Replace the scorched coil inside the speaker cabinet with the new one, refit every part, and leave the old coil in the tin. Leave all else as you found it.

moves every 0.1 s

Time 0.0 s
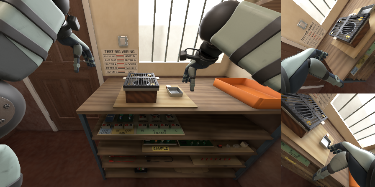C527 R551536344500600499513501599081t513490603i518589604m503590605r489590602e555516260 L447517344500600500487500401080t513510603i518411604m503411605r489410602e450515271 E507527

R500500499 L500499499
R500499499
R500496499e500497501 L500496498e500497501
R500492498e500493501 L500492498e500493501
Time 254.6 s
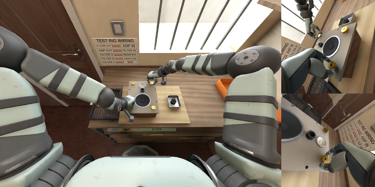C555 R520626362500600500411500545016t512520604i513559605m505537560r492534554e573540300 L487626314500600501458501409014t513479604i513442605m505463553r492464547e437522290 E500555

R500499498500462499500t501500500m500500502 L501498499500460500500
R499499498500458499500r500500501 L501499499500457500500
R499500498500454500500 L501499499501453499500t501499499
R499501498500452500500 L500500499501451499500e537513500
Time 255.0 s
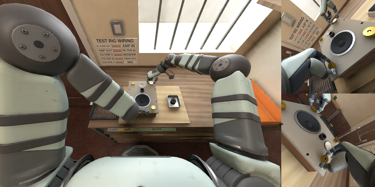C555 R520626362500600500401500485016t513520604i513560605m505537562r491534555e566550306 L487626314500600501519501402013t513479604i513442605m505463553r492464547e466518284 E500555

R499500498500458499500 L499500499500457499500
R499499498500477499500 L498500499500475499500
Lt499503501i500498501m500501504r500501504
R500497497500499500500 Lt500497500i501503500m500501509r500502508
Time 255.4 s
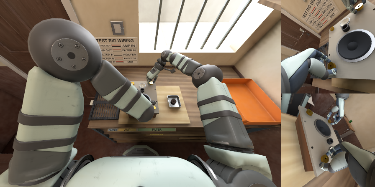C555 R520626361500600500414500449016t513520604i513560605m505537562r491534556e559560308 L487626313500600501556501417014t513479603i513442605m505463554r492465548e472521284 E500555

R500498497500500500500 Lt500491499i501509498m500500506r500501505
Lt500501501i500499500m500500505r500501505
Lt499504501
Lt499504501i499497501m500500502
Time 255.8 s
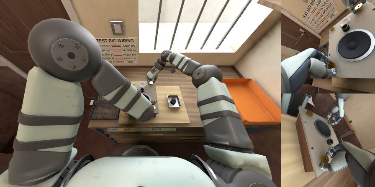C555 R520626361500600500414500448016t513520604i513560605m505537562r491534556e559560309 L487626314500600501556501417014t513479604i513442605m505464561r492466555e472521285 E500555

Lt499500500i500499500
R499499499500501500500t500504500i500497500 L499500498500501500500t500495500i500504500
R499500500500503500500i500496500 L499501499500503500500t500494500i500506500
R499500499500504500500t500504500 L499501499500504500500t500495500
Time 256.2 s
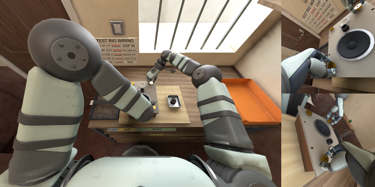C555 R520626362500600500413500450013t513522604i513558605m505537562r491534556e559560309 L487626314500600501554501416012t512478605i513443606m505464562r492467556e472521285 E500555

R499499499501504500500t499500500i500501500 L499500499500504500500t500497499i500502499e496502505
R499499499500505500500t500504499i500496499r500500499 L499500499500505500500t501492498i501507498m500500499r500499498
R499500499500508500500t501508498i501491498m500500497r500500497 L499500499500508500500t501487496i502513496m500500497r500500497
R499499498500517500500t501509498i501490498 L499500499500517500500t501486496i502513496
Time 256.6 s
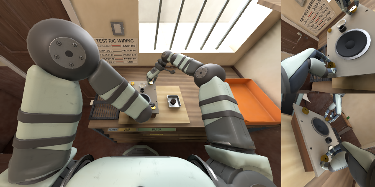C555 R520627362500600500409500458011t513523604i513557605m505537561r491534554e561558308 L487626314500600501546501411010t513477604i513444605m506463561r492466554e470521286 E500555

R500499498500528500500t500506499i500494499 L498500499500528500500i502512497m500500497r500500498
R499499499500537500500m500500497r500500498 L498499499500537500500t499492498i501507498m500500497r500500498
R499499499500543500500t502505499r500500498e522472486 L498500499500543500500t499491497i501508498r500500498
R499499500500543500500i501495499m500500497r500500498 L498500500500543500500t499489497i501510497m500500497r500500498
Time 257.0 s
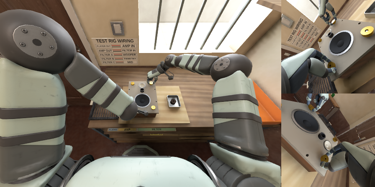C555 R519627362500600500400500507011t512524604i512557605m505537557r491534551e568546304 L487626314500600500497500400010t514477604i513444605m506463557r492466551e456520289 E500555

R499499500500539500500m500500497r500501498 L498500500500539500500t499487497i502511497r500500498e424516515
R499499500500538500500 L498500500500537500500t499485496i502513496m500500498r500500498
R499499500500537500500 L498501500500537500500m500500498r500499498
R499499500501537500500 L498501500500538500500m500499498
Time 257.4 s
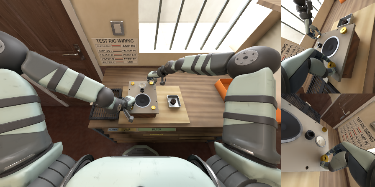C555 R520627362500600499420500560011t512524604i513557605m505537555r491535550e572538299 L487626314500600500444500417009t514476605i513445605m506463554r492466549e426528293 E500555

R499499499501538500500 L498501500500539500500
R499499499500543500500 L498501500499544500500r500499499e459528494
R499499500500548501500 L499501500499549500500
R499499500500550501500t501506499i500494499r500501499 L499501500499551500500
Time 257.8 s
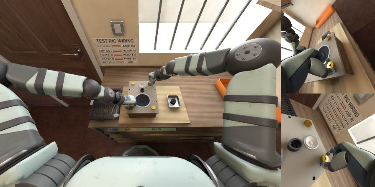C555 R520627362500600500471500596011t512524604i513557605m505537555r491535550e565534299 L488626314500600501406500466010t514476604i513444605m506462553r492465548e409538291 E500555

R500499500500551500500t502507498i501493498 L499500500500551500500
R500500500500551500500t502509498i501491498m500501499r500501498 L500500500500551500500
R500500500500551500500t502511497i501491497 L500500500499551500500
R500500500500552500500t502512496i501490497m500501499 L501500500499552500500
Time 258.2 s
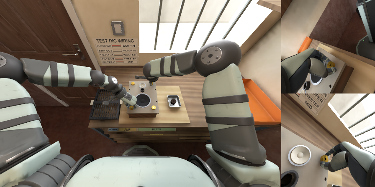C555 R520627362500600500543500590011t512523604i513555605m505538554r491536548e545537301 L487626314500600502408499539009t514475604i512444605m506462553r492464547e417537295 E500555

R500500499500547500500t503514496i501489497m500500499 L502499500499547500500t498487496i503514496r499499499e543496516
R500499499500529501500 L502499500499528500500
hold
L502499499500502501500
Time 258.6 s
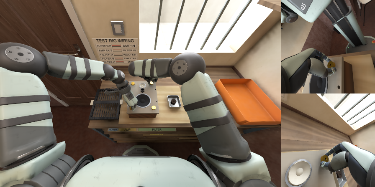C555 R520626362500600501578500563010t512524604i512556605m505538553r491536547e533544301 L487626314501600501433500574010t513476604i514444605m506462553r491464546e428536298 E500555

hold
R501500499t503508498i501492498
Rt502504499i501496499 Lt499490497i500510497
R501499499500499500500t500501500i500499500 L502499499500498500500t500497499i500503499
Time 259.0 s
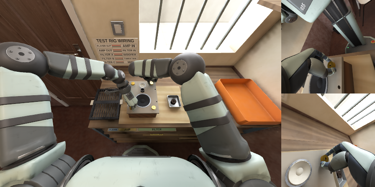C555 R520627362500600501578500563011t512524604i512556605m505538553r491536547e533544302 L487626314500600501434499575010t513476604i514444605m506462553r491464546e428536299 E500555

R501499499500493500500t499500500i500501500 L501500499500492500500t500501500i500499500
R501500499500477500500e524488501 L501500499499477500500
R501500499500461500500t500500499 L501500499499461501500
R501499498500452500500t500499500i500501500 L500500499500452501500t500501500i500499500
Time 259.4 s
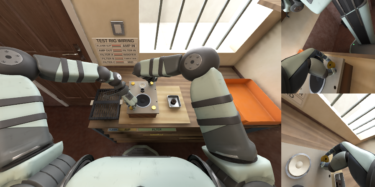C555 R520627362500600500554500584013t512522604i512557605m505538553r491536547e542539301 L488626313500600500414500550012t513477604i514442605m506462553r491463546e419538296 E500555

R502498498500450500500 L500499499501449500500
R502499498500449500500 L501500499501449500500
R502500499500449500500 L501500500500449500500t500501500
R502499500500449500500e546506497 L501500500500449500500i501500500e500495497
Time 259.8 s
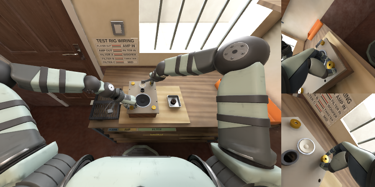C555 R520627362501600500484500599014t512521604i512558605m505538553r491536547e562533299 L487626314500600500402500479014t513478604i514441605m506462553r491463546e409539291 E500555

R501499500501449501500t500499500m500499503r500499503 L501499500501450500500
R501500500501454501500m500499505r500499504 L501499500501455500500
R502499499500459500500t501499500 L501498500501460500500
R501499499500462500500m500500502 L501498500501462500500
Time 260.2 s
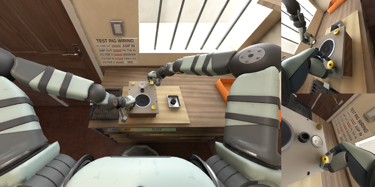C555 R520626362500600500426500567015t512520604i512559605m505536557r491535551e573537299 L487626314500600500436500423014t513479604i515441605m506462553r491463546e420530292 E500555

R500499499500463500500m500500502r500499502 L501499500501462499500t500502500i499500500m500501504r500502503
R501500498500463500500r500499503 L501499499501463499500i498501500m500500505r501503505
R500500498501461500500m500499503 L501499499500461499500m500500505r501502505e573487491
R500500498501458500500m500500502r500500502 L500499499500456499500m500500503
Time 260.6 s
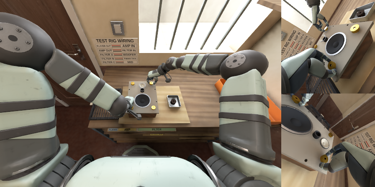C555 R520626362500600500401500517015t513520604i512559605m505536559r491534554e570544303 L487627314500600501486501401015t512480604i513441605m506463558r492466551e451521290 E500555

R499500499500455499500m500500502 L500499499500453499500m500501503r500500503
R499500498500452499500r500500501 L500499499500451500500m500501503r500500503
R499500497500459499500m500500502 L499500498500459500500m500500502
R499499498500478499500 L499500498501478499500i500499500m500500502r500500502
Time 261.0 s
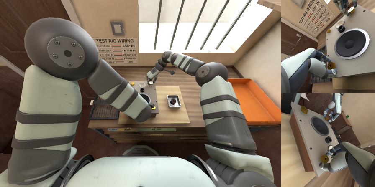C555 R519627362500600501412500453015t513520604i512559605m505536561r491534555e560559309 L487627314499600501551501414015t512480604i513441605m506464561r492466554e471522285 E500555

R499498498m500501501
L499500498500499500500
hold
hold
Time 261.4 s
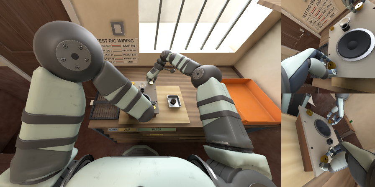C555 R520626362500600501414500448015t513520604i512559605m505537562r491534555e559560309 L487627314500600501556501417015t512480604i513441605m506464562r492466555e473522285 E500555

hold
R500500499500502500500t500501500i500499500 L499499499500502500500t500499500i500501500
R500500499500503500500t500505500i500495500 L499499499500503500500t500495500i500505500
R499499498500504500500 L499499498500504500500
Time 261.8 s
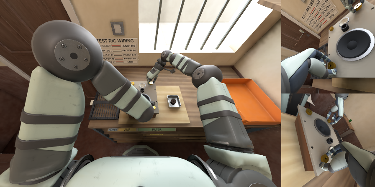C555 R520627362500600500413500450014t513521604i512558605m505537562r491534555e559560309 L487627314500600501554501416014t513479604i513442605m506464562r492466555e472522285 E500555

R499499498500504500500t500505500i501500500 L499500499500504500500t500498500i500505500
R500499498500506500500t501502499i501496499 L499500499500506500500t500498499i500503499e493501504
R500499499500510500500t501507498i501491498m500500499r500500499 L499500499500509499500t501492498i501508498m500500499r500500499
R499499499500519500500t502512496i502485496m500500497r500500497 L499500499500519500500t501486496i502512496m500500497r500500497
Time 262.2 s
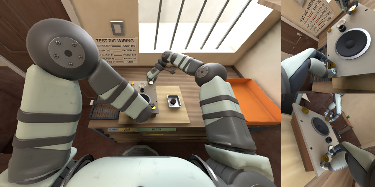C555 R520626362500600500409500459011t512523604i513557605m505537562r491534555e561557308 L487627314500600501546501411011t513478604i513445605m506464562r492466555e470522286 E500555

R499499499500530500500i501486496 L500499499500530500500t501485496i502513496
R500499498500539500500m500500497 L500499499500539500500i502513496m500500497
R500499499500543501500t502512497m500500497r500500498e522473486 L499500499500543500500t500486496m500500497r500500498
R499499499500542501500t502513497i502486496r500500498 L498500499500542500500r500500498
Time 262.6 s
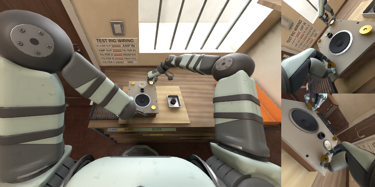C555 R520627362500600500401500511010t512524604i512556605m506537558r491534552e569545303 L487627314500600500494500400010t513477604i513445605m506464558r492466552e455520289 E500555

R499498500500539500500m500500497r500500498 L499500499500539500500m500500497r500500498e421518514
R499498500500537500500t502513496r500500498 L499500499500537500500
R500499500501537500500m500500498r500501498 L498500499500537500500m500500497r500500498
R500499499501537500500m500500498r500501498 L498500499500538501500
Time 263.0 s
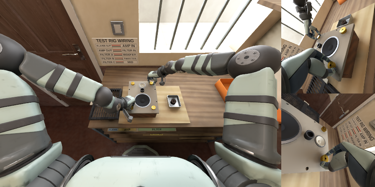C555 R520627362500600500422500562010t512524604i512556605m506537555r491534549e573538299 L487626314501600500443501418009t514477604i513445605m506464555r492466550e424529292 E500555

R500499499500539500500e490491498 L499501499500540501500
R500499500500544500500 L499501499500545500500m500499499r500499498
R499499499500549500500m500501499r500501499 L499501499499550500500e479520499
R499499499500551500500 L499500499499552500500
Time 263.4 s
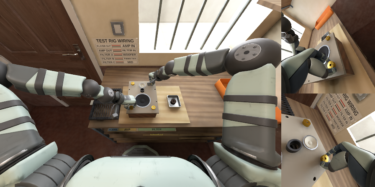C555 R520627362500600500475500597010t512524604i512556605m506537553r491535548e564534299 L487626314500600501405501469010t514476604i513445605m506463553r492465548e408539290 E500555

R499499500500550501500 L500500499500552500500
R500499500500551501500 L500500499500552500500t498488497r500499499
R500499499500551500500 L500500499500552501500
R500499499500552500500 L501500499500552501500
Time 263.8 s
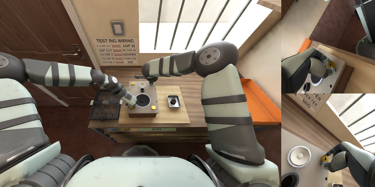C555 R520627362500600500546500589011t511523604i513555605m506538553r491536547e544537301 L487626314501600501409500542010t513476604i513444605m506463553r492464547e417538295 E500555

R500500499500544500500 L501499499499544501500
R500500499500525501500t504514496i502488496 L501499499499525501500
R500499498499508501500
hold
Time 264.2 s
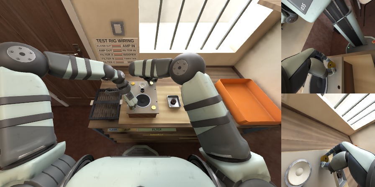C555 R520627362500600501578500563011t512524604i513555605m506538553r491536547e533544302 L487626314501600500433500575010t513476604i513445605m506463553r492464546e428536299 E500555

hold
R500499499500499500500t502508498i501492498 L500499499500499501500t499492498i501509498
R500499499500494500500t500501500i500498500 L500499499500494501500t500499500i500502500e493505500
R500499499500478500500t500499500i500501500 L500500499500479500500t500501500i500499500
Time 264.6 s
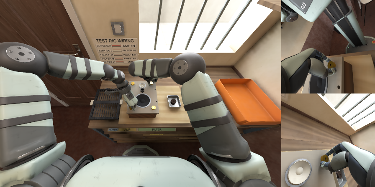C555 R520627362500600500576500565011t512523604i512556605m506538553r491536547e534544302 L487626314500600500431500572011t513477604i513444606m506463553r492464546e427536298 E500555

R500499499500462500500 L500500499500462500500
R501499498500454500500t500499500 L500500498500453501500t500501500
R502499498500451500500i500501500e551485497 L500500498500451501500i500500499
R502499499500450500500t500499500i500501500 L501500499501449500500t500502500i500499500
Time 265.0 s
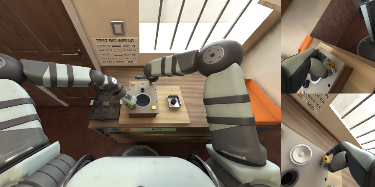C555 R520626362501600500522500598014t512522604i512558605m506538553r491536547e552534300 L487626313500600500402500518013t513478604i513441605m506463553r492464546e412539293 E500555

R502500499500450501500 L501500500501449500500
R501500500501449501500t500499500m500500501r500499501 L500499500501449500500
R501499500501450500500t500499500m500499505r500499504 L501499500501450500500e514489503
R502499500501454500500m500499506r500498505 L501499500501454500500
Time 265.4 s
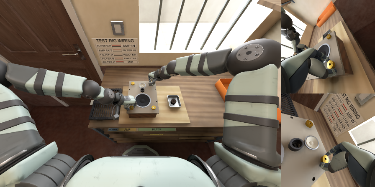C555 R520626362500600500451500587015t512520604i512559605m506537555r491535549e569535298 L487626314500600500416500446015t513479604i513440606m506463553r492464546e410537291 E500555

R502500499500459500500r500499504 L501499500500459500500
R501500499500461500500m500499502r500500503 L501499500500462500500t500501500i500501500m500500502r500501502
R501500499500462500500m500500502r500500502 L501499500501463500500m500501504r500501504
R501499499500463500500r500500502 L501498499501463499500m500501506r500501504
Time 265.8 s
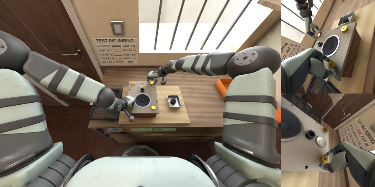C555 R520627362500600500411500545015t512520604i512559605m506536559r491534553e573540300 L487627314499600500458500409015t512480604i513441606m506463555r492465548e434525293 E500555

R500500498500462499500m500500502r500500502 L501498498500460499500m499500505r500501505
R499500498501458499500 L501499499500457499500m499500505r500501505
R499500498500454500500m499500502 L500500499501453500500m500500502
R499500498500452499500 L500500499501451500500m500500502e546507493
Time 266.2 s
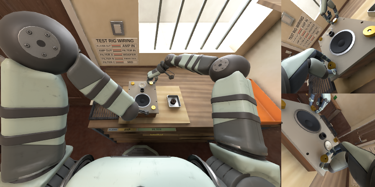C555 R520626362500600500401500485015t512520604i512559605m506536561r491534555e566550306 L487627314499600500519500402015t512480604i513441606m505464561r492466554e464520287 E500555

R499500498500458499500 L500500499500457499500r500500501
R499499498500477500500 L499500498500476499500
Rt501499500
hold
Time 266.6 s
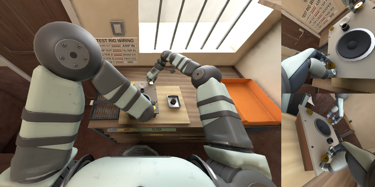C555 R520627362499600500414500449015t512520604i512559605m505536562r491534555e559561309 L487627313500600501556500417015t512480604i513441606m505464562r492466555e472523286 E500555

R500498497500500499500
hold
L499500500
hold
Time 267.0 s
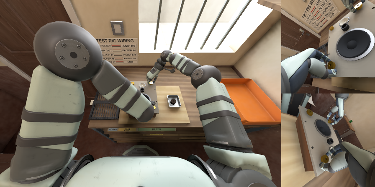C555 R520626362500600500414500449016t513519604i512559605m505536562r491534555e559561309 L487627314500600501555501417015t512480604i513441606m505464562r492466555e471523286 E500555

Rt500501500i500499500 Lt500499500i500502500
R499499498500502500500t500504500i500495500 L499499499500501500500t500495500i500506500
R499499498500503500500 L499499499500502500500i500506500
R499499498500504500500t500504500i500495500 L499499499500503500500t500498500i500504499
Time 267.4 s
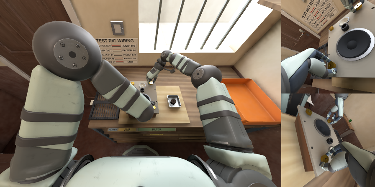C555 R520627362500600500413500450012t513522604i512557606m505536562r491534555e559560309 L487627314500600500554500416012t513478605i513444606m505464562r492466555e471522286 E500555

R500499499500504500500t500501500i500498500 L499500499500504500500t500495499i500506498
R500500499500505500500t500506499i501493498m500500499r500500499 L499500499500506500500t501490497i502511496m500500498r500500498
R500500499500508500500t501511497i502487496m500500497r500500497 L499499499500508500500t501485495i502515495m500500497
R500499498500518500500t501513496i502484495 L499499499500517500500r500500497
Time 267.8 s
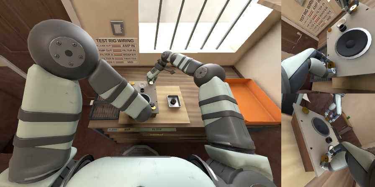C555 R520627362500600500409500458010t512523604i513556605m505536561r491534554e561558309 L487627314500600500547500412010t513477604i513445605m505464560r492466554e470522286 E500555

R500499499501528500500m500500497 L500499499500528500500t500486496m500500497
R500499499501537500500m500500497r500500498 L499499499500537500500r500500498
R500498499500543501500r500500498e523473487 L499500499500543500500m500500497r500500498
R500499499500543501500m500500497r500500498 L499500499500543500500
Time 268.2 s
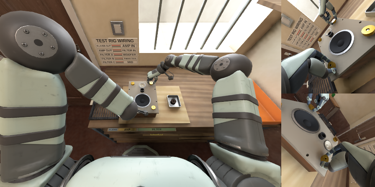C555 R520627362500600500400500507010t512524604i512556605m505536557r491534551e569546304 L487627314500600500498500400010t513477604i513445605m505463557r492466551e456520289 E500555

R500499500500540500500 L498500499500540500500m500500497r500500498e421516515
R500498500500537500500m500500498r500501498 L498500499500537500500
R500498500500537500500 L498500499500537500500m500500498r500499498
R500499499500537500500i502486496m500501498r500501498 L498500499500538500500
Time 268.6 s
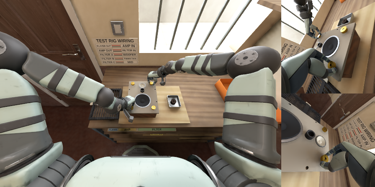C555 R520627362500600500420500560010t513524604i512555605m505536555r491535549e573538299 L487627314500600501445501417010t514477604i513445605m505463554r492466549e425528293 E500555

R500499499500539500500 L499501499499539500500
R500499499500544500500e482492500 L499501499499544500500t498487496m500499499r500499499
R499499499500548500500r500501499 L499500499499549500500
R500499499500550500500 L499500499499552500500e492514503
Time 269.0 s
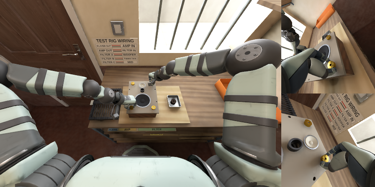C555 R520627362500600500471500596010t513524604i512556605m505537553r491536548e565534299 L487626314500600501406500465010t514476604i512445605m505463553r492465548e408538290 E500555

R500499499500551500500 L499500499500552500500
R500499499500552500500 L499500499500552500500
R500499499500551500500 L499500499499551500500
R501499499500551500500 L500499499499551500500
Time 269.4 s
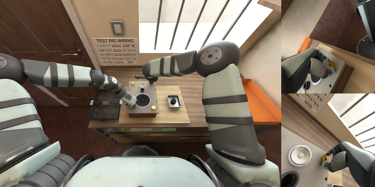C555 R520627362500600500544500590010t512523604i512555605m505537553r491536547e545537301 L487626314501600501408500539010t513476604i512444605m505463553r492465548e416539295 E500555

R501499499500546500500 L500499499499547501500
R500499498500529500500 L501499499499529501500
hold
Rt503513497
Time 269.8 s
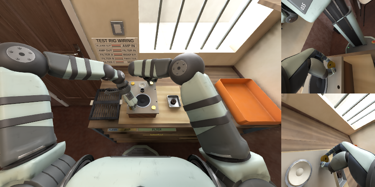C555 R520627362500600500578500563010t512523604i512555605m505537553r491536547e533544301 L487626313501600500433500574010t513476604i512444605m505463553r492465548e428536298 E500555

R500499498500500500500
Rt502509498i501490497 Lt499492498i502511497r500499499
R500499498500498500500t500502499i500497499 L500499499500499500500t500498499i501503499r500499500
R500499499500492500500t499499500i500501500 L500499499500493500500t500501500i500499500r500501500
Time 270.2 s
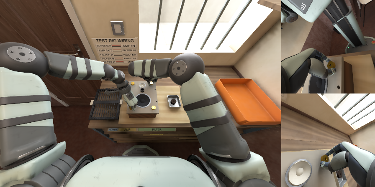C555 R520627362500600500577500563011t512523604i512556605m505537553r491536547e533544301 L487626314500600500433500574011t512477604i513444605m505463553r492464547e428536299 E500555

R501499499500477500500 L500499498500477501500r500501501
R501499499500461500500t499499500 L500500498500461501500t500501500i500499500e461511490
R501499498500453500500t500499500i500501500 L500500499501453500500
R501499498500451500500t500498500i500502500 L500500499501451500500t500502500i500499500
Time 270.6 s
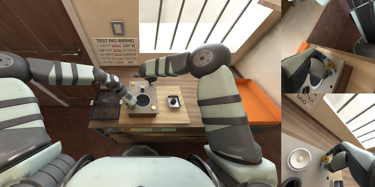C555 R520627362501600500538500593014t512521604i512558606m505537553r491536547e547536300 L487627313500600500406500533013t512478604i513441605m505463553r492465548e414539295 E500555

R502499499500450501500e553493497 L500500499500450500500t500501500
R502499499500449501500t500499500 L501500500500449500500
R502500500501449500500m500500502r500499502 L501500500500449501500
R502500500501451500500m500500505r500499504 L500499500501450501500
